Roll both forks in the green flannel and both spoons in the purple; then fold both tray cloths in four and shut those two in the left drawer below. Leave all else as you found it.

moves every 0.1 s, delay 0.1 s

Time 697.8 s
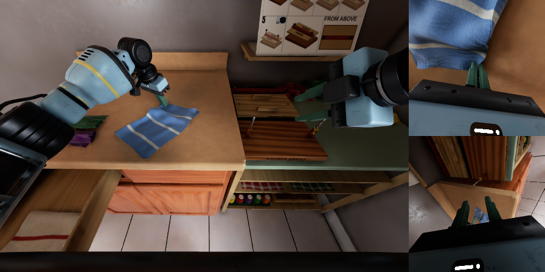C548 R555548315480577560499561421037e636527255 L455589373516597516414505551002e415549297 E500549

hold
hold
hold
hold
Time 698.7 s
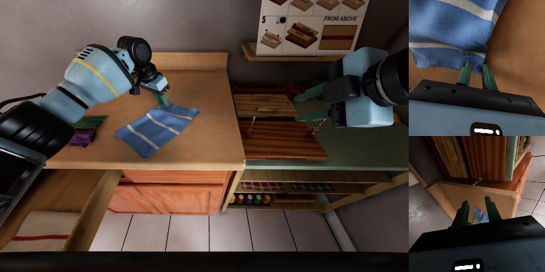C548 R555548315480577560499561421037e636527255 L455588373516597516414505551024e415548297 E500549

L496486496
L495484494499500501500
L492483491499501501500
L489484487499502501500
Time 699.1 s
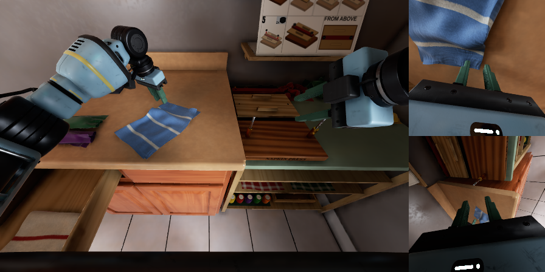C548 R555548315480577560499561421037e636527255 L453581370514598515414505551031e413545296 E500549

L485486483498502501500
L481489478497502502500
L478492474497503502500e472498488
L476495471497503502500
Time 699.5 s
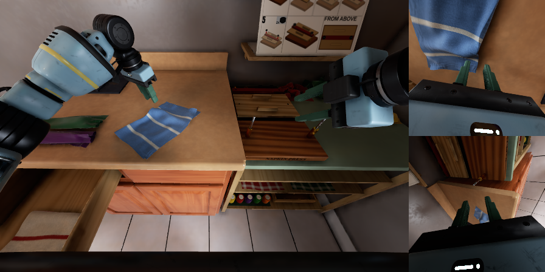C548 R555548315480577560499561421037e636527255 L446576361513599511416505554031e403545292 E500549

L475497470497503502500
L476499471496503502500e471499483
L478501472496503502500e473493484
L481502473497502502500
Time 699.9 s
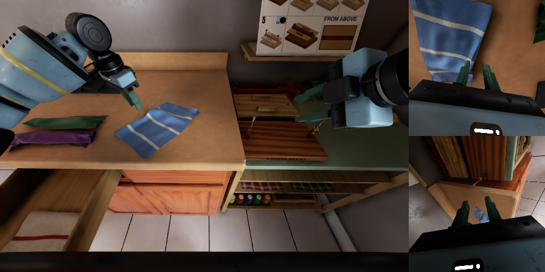C548 R555548315480577560499561421037e636527255 L436575349510599506418505558031e390544285 E500549

L483504475497502501500
L485506478497503501500
L488507480498503501500
L489506482498502501500
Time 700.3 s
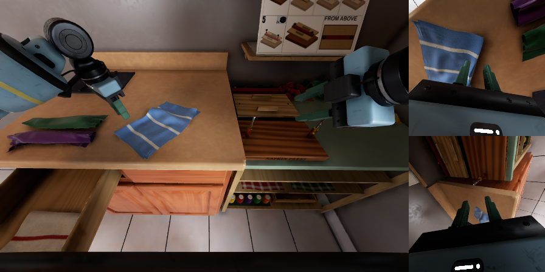C548 R555548315480577560499561421037e636527255 L429576338509600503420505560031e382545279 E500549

L491505485498501501500
L494504489499501501500
L497502494
hold
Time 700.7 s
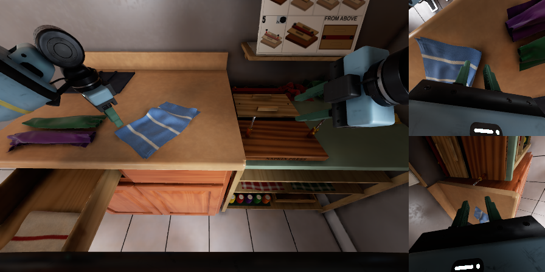C548 R555548315480577560499561421037e636527255 L426578334507600502421505561031e379546276 E500549

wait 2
L500503500
L500505500499500500500
L500508500
L501510500499500501500
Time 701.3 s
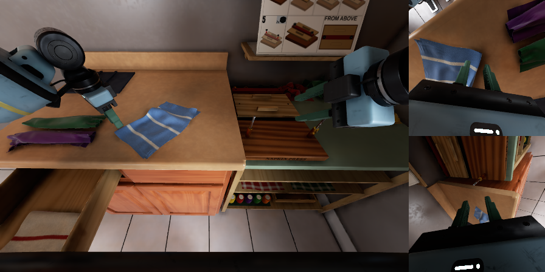C548 R555548315480577560499561421037e636527255 L426579334507600501421505561031e379547276 E500549

L501511499
L501511499499500501500
L500511500
L500511500
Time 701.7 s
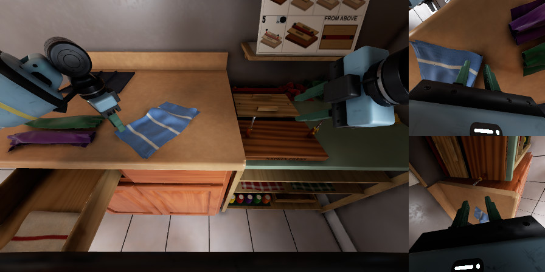C548 R555548315480577560499561421037e636527255 L427584333506600499421505561031e379549276 E500549

L500508500
L500506500
hold
hold
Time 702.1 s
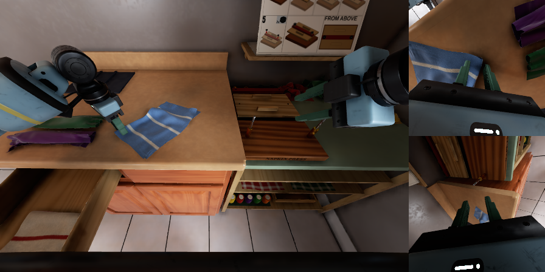C548 R555548315480577560499561421037e636527255 L427588333506600499421505561031e379550275 E500549

hold
L500501500
hold
L501502500
L501503500
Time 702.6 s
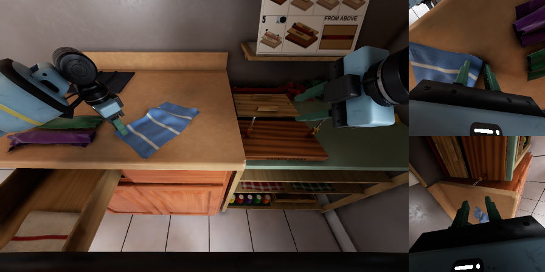C548 R555548315480577560499561421037e636527255 L427588333506600499421505561031e379550275 E500549

L500503500
L500502500
L500502500
hold
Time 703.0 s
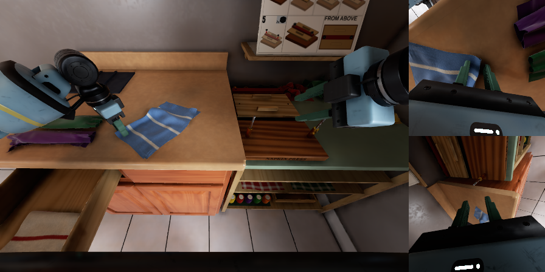C548 R555548315480577560499561421037e636527255 L427589333506600499421505561031e379551275 E500549

hold
hold
hold
L500502500
hold
hold
hold
L500502500500500500494
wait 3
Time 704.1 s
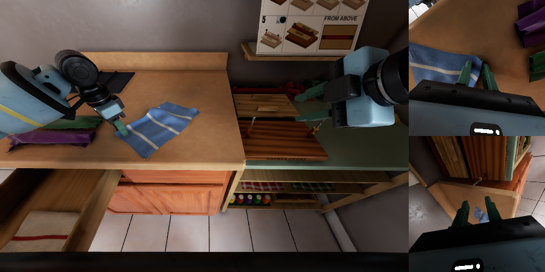C548 R555548315480577560499561421037e636527255 L427589333506600499421505561025e379551275 E500549

L500502500500500500494
hold
hold
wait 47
L499503501500500500492
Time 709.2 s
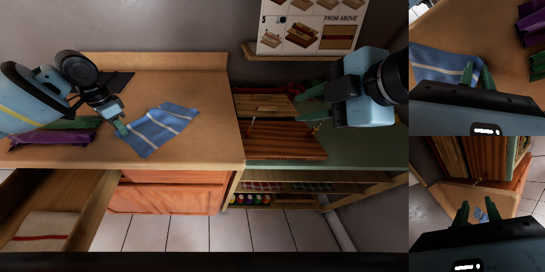C548 R555548315480577560499561421037e636527255 L427589333506600499421505561019e379551275 E500549

hold
hold
L500502500
L500502500500500500496
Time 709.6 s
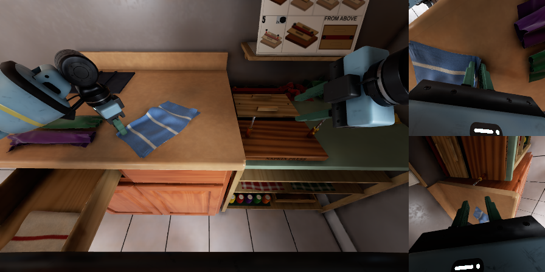C548 R555548315480577560499561421037e636527255 L427589333506600499421505561012e379551275 E500549

hold
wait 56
L500499500
hold
L501499500500500500495
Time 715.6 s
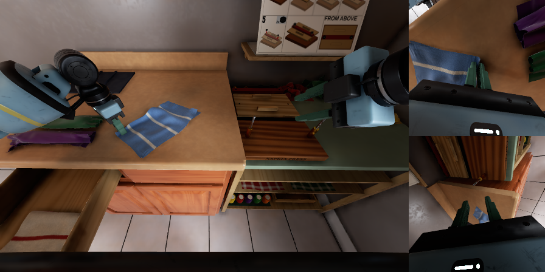C548 R555548315480577560499561421037e636527255 L427589333506600499421505561006e379551275 E500549

hold
L500499500
hold
hold
hold
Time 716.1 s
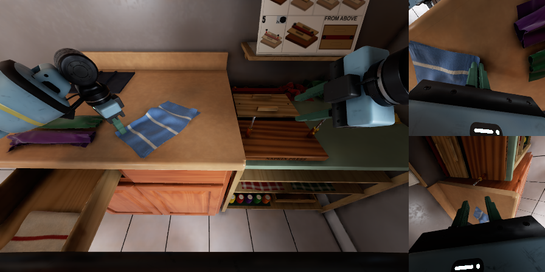C548 R555548315480577560499561421037e636527255 L427588333506600499421505561002e379551275 E500549

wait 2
L500500496500499500500
L501500493500498500500
L501500489501495500500
L502500487501493500500
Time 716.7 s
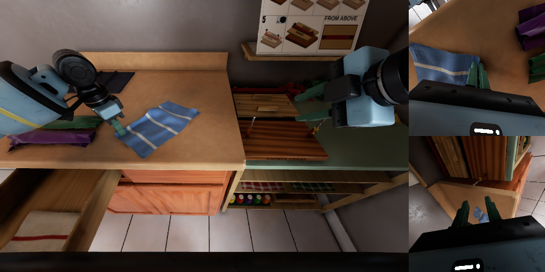C548 R555548315480577560499561421037e636527255 L427588330506600500419505558002e377551274 E500549

L502500485500492500500
L502500484500491500500
L502500484500491500500
L502501483500491500500
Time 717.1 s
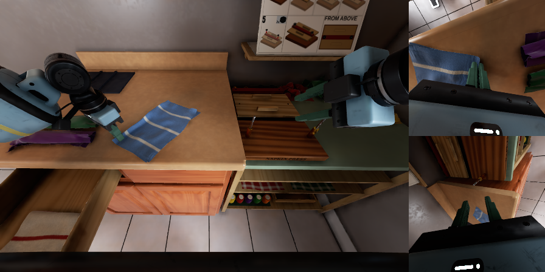C548 R555548315480577560499561421037e636527255 L428588324506600501412505547002e374551270 E500549

L502501483500492500500
L502500483500492500500
L503500484500491500500
L503500484500491500500
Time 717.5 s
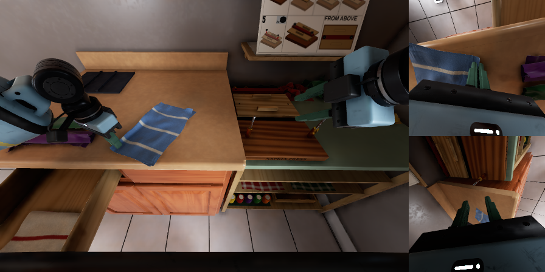C548 R555548315480577560499561421037e636527255 L429588317506600502407505536002e371552267 E500549

L503500484500492500500
L504500484500492500500
L504500485499492500500
L503500486499492500500
